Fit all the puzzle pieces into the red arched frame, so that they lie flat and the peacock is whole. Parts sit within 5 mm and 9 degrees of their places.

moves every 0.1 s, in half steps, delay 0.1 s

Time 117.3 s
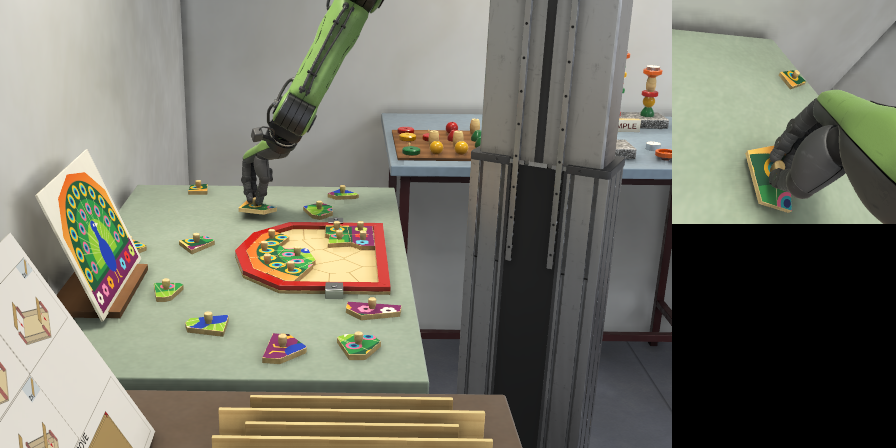C520 R460644694492600496444499583005t515534624i524555626m507553625r490540563e514537697

R510460478502480497500r500500497
R514472460500468488500
R520484442499454481500r500501498
R526492427499444478500
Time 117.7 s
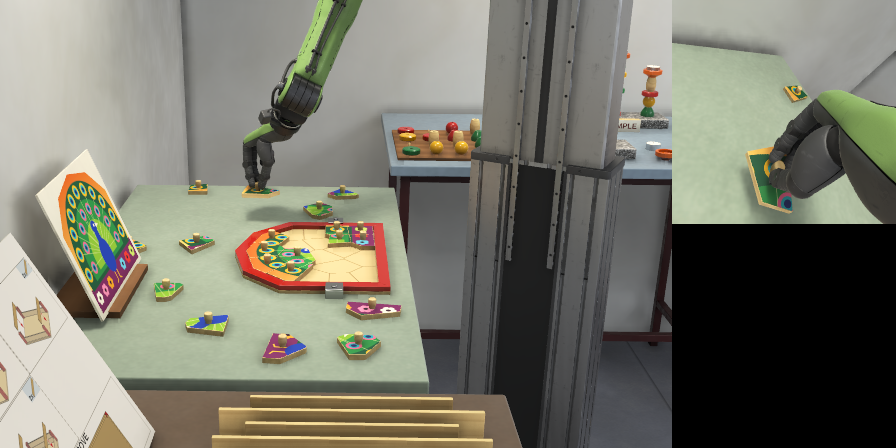C520 R462636689496600496432500574004t515534624i524554626m506552625r490540560e512528703

R529492418499438478500
R532492412497436482500r500501499
R534494409496436484500
R535496407494436487500
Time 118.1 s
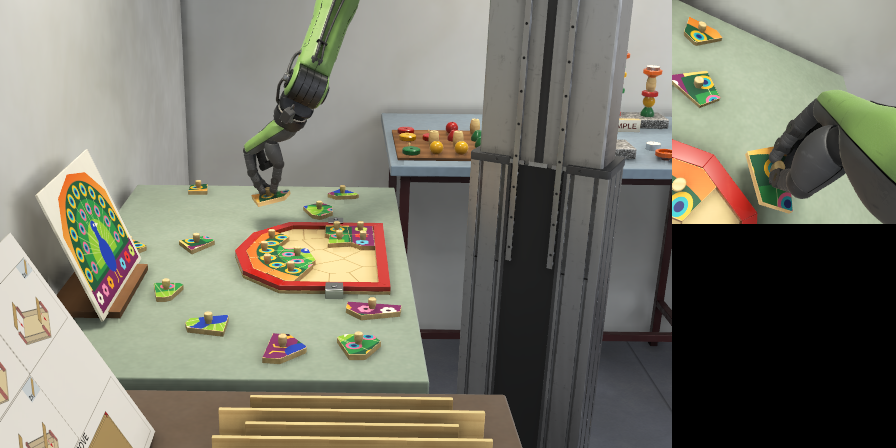C520 R469634672513599497408513537004t515534624i524554626m506552625r490542558e511526704

R537496404493436492500
R541498401490438497500
R542500399488440500500
R542502399486442504500
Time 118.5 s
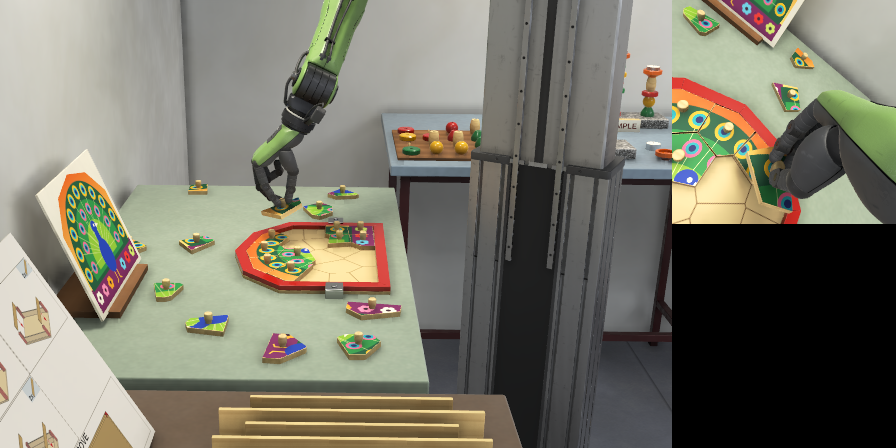C520 R477633652519598501402519490004t515534624i524554626m506552625r490542558e514530703

R543504398486446508500
R545508399487450511500
R544508400488454514500
R541510408488460514500t499507498i499495498m500498499
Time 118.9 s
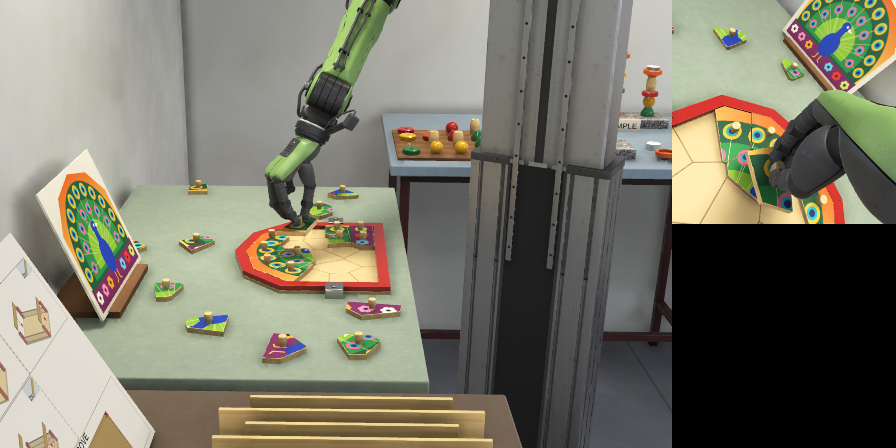C520 R485634629514599498414512451004t515534624i524554626m506552625r490542558e524540697

R538512418489468515500
R529516438493476512500
R520520461495486509500
R512526479498492503500
